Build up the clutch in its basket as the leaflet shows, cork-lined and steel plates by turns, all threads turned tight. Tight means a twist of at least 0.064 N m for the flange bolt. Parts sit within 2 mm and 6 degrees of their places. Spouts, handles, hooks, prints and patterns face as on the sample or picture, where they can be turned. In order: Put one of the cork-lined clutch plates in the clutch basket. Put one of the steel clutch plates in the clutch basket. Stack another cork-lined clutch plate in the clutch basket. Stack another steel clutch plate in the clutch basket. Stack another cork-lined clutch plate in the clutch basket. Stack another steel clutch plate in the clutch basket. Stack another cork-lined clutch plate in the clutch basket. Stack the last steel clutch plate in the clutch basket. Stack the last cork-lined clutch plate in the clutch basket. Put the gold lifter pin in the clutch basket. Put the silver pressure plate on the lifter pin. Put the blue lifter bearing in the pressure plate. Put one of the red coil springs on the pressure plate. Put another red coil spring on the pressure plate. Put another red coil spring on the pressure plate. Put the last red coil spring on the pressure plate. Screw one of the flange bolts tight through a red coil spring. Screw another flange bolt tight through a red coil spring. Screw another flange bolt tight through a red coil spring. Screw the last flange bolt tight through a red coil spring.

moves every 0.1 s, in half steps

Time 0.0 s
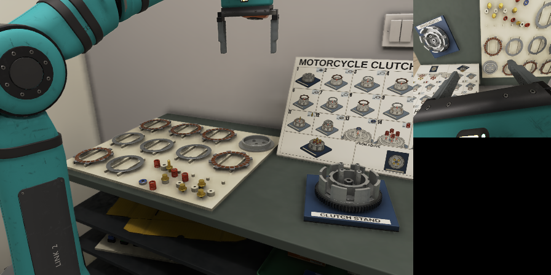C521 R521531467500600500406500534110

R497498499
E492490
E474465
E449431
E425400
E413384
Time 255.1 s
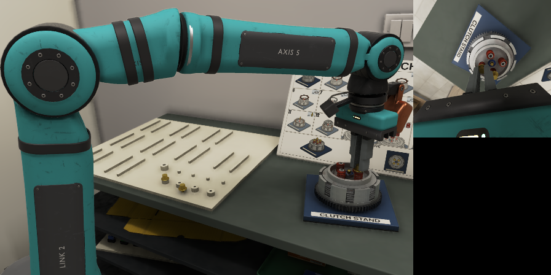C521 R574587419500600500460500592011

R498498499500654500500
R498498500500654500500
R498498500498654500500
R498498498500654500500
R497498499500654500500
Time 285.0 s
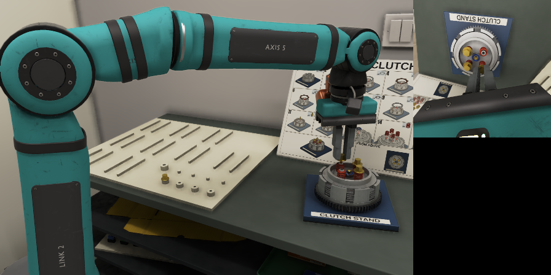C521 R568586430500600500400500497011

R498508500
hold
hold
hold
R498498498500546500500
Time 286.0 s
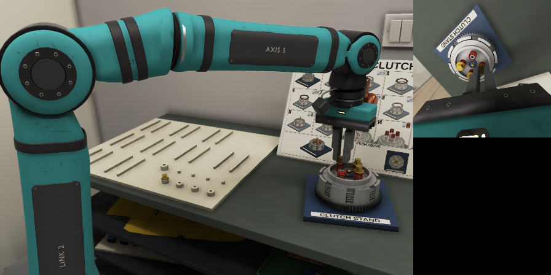C521 R568587430500600500432500573011

R499498498499658498500
R498498499498658499500
R498498499500658500500
R498498500500658500500
R498498498500658500500
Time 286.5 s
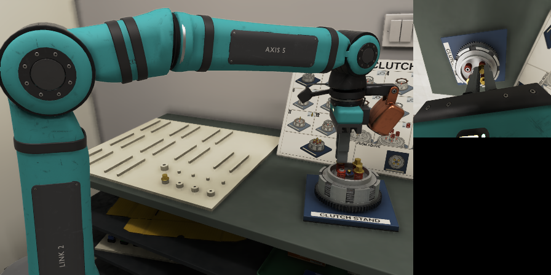C521 R568587430500600500527500596011

R498500498500658500500
R497500499500658500500
R499500498500658500500
R499500499500658500500
R498500499500658500500
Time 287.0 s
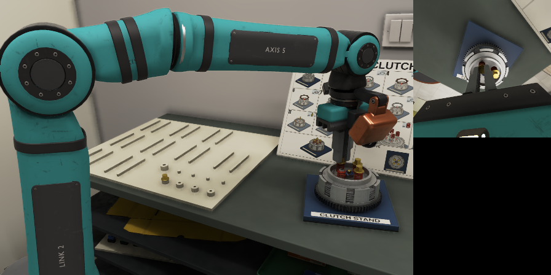C521 R568587430500600500597500526011

R498500499500658500500
R498500498500658500500
R498500498500658500500
R498500499500652500500
R497500499500612500500
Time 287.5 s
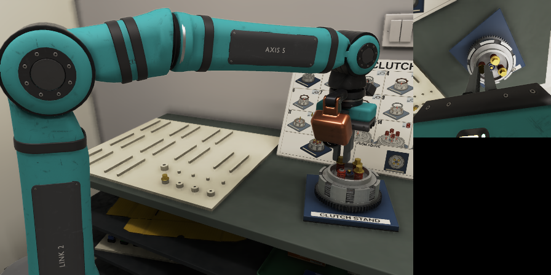C521 R568587430500600500572500431011

R498500497500568500500
hold
hold
hold
hold
R498498499
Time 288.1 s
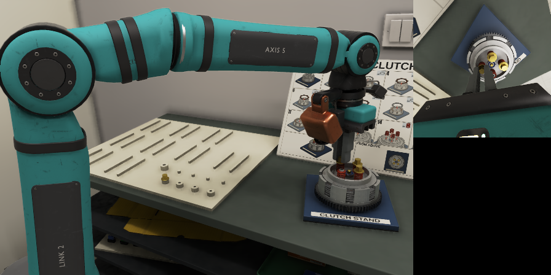C521 R568587430500600500557500418011

hold
hold
hold
R498498499500500500500
hold
hold
hold
R498498499500500500510
R498498499500500500509
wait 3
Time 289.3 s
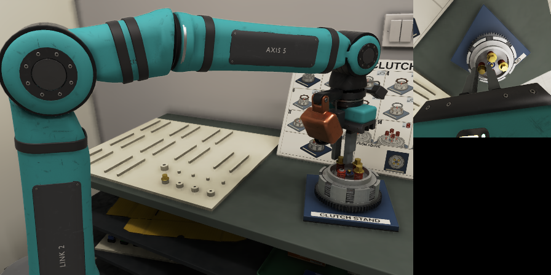C521 R568587430500600500556500417020

R496496499500472500500
R497498498500430500500
R497498498500390500500
R497498497500364500500
R497498500500354500500
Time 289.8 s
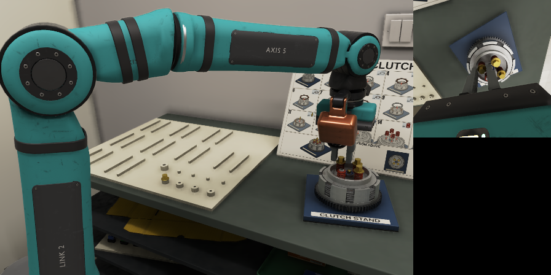C521 R568588430500600500591500458020

R497498499500348500500
R497496499500346500500
R498496498500346500500
R498496498500346500500
R498496499501346498500
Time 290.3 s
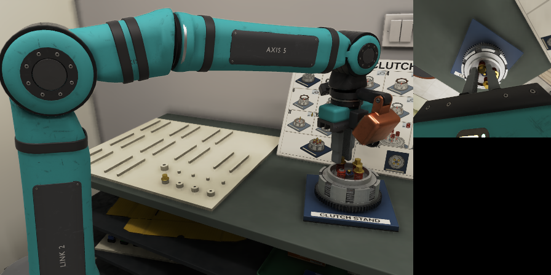C521 R568587430499600499584501554020

R498498499501346498500
R496496499501346498500
R496496498500346500500
R497496499500346500500
R498498499500346500500
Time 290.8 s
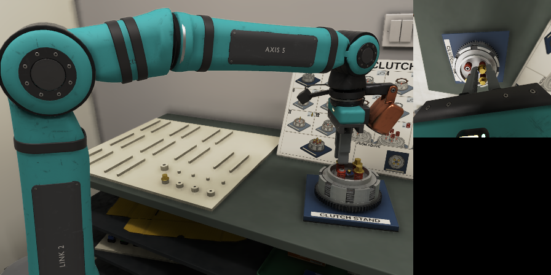C521 R568587430500600500500500600020

R498498498500346500500
R498498498500346500500
R498496499500346500500
R498496499502346501500
R497496500502346501500
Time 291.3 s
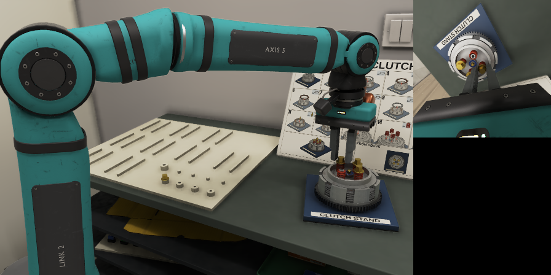C521 R568587430500600500415500553020

R497496500501346502500
R497498499500346500500
R498498499500346500500
R498498498500346500500
R498496498500346500500
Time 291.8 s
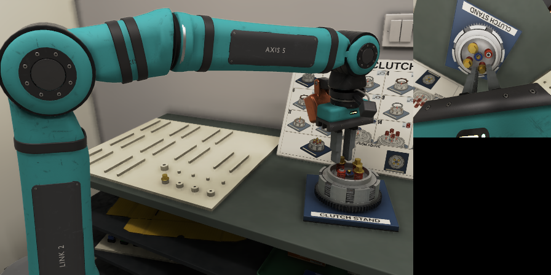C521 R568587430500600500410500457020

R498496499500346500500
R498496499500370500500
R496496499500414500500
R496498498500456500500
hold
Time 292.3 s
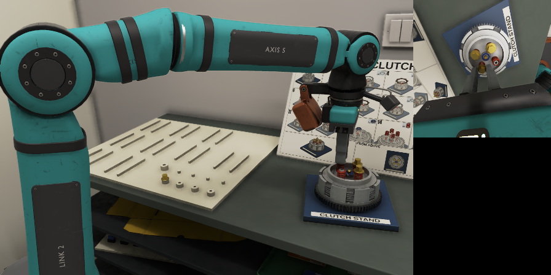C521 R568587430500600500456500410020

R497498499
hold
R497496499500500500480
hold
hold
hold
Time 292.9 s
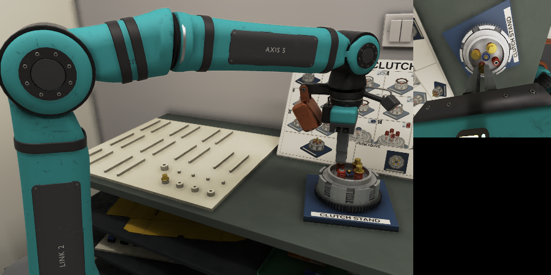C521 R568587430500600500457500410011

R497496499500524500500
R497496499500566500500
R497496499500608500500
R499496498500636500500
R499496498500648500500
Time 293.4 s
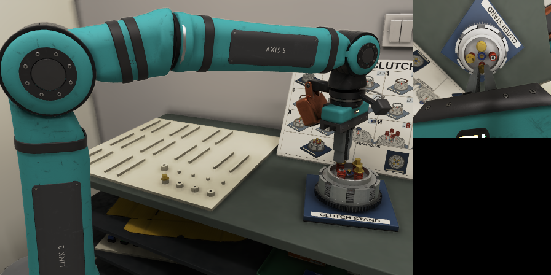C521 R568587430500600500418500443011

R498496499500652500500
R498496499500654500500
R499498497500654500500
R498498498500654500500
R498498498500654500500
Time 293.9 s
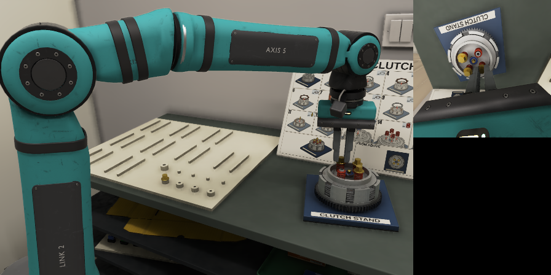C521 R568587430500600500408500539011

R498498499499654498500
R497498499499654498500
R497498497499654498500
R497498498500654500500
R496498498500654500500
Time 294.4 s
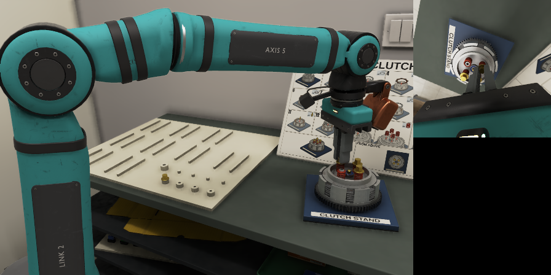C521 R568587430500600501483500599011

R496498499500654500500
R498498498498654500500
R498498498498654500500
R497498499500654500500
R497498499500654500500
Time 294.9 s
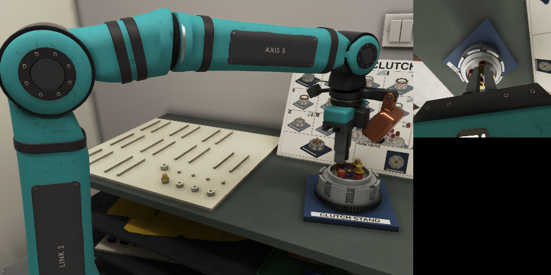C521 R568587430500600500574500567011

R497498500500654500500
R498498499500654500500
R498498499500654500500
R498498500500654500500
R498498498500654500500
